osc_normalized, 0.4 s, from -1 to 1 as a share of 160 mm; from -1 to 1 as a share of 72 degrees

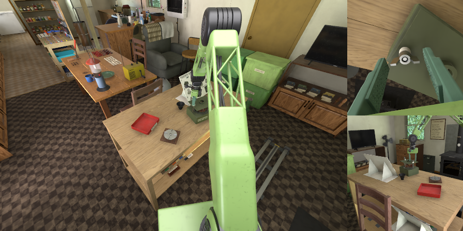R 903 -109 184, 0 0 -100, 91 -42 0, 54. Base. Head -8 43. Camera 22 183 892, 72 -10 -68, -14 -99 0

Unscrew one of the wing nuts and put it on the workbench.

[0.071, 0.082, 0.011, 0.000, 0.000, 0.000, -0.05, 0.000, 0.000, 0.000, 0.000, 0.000]
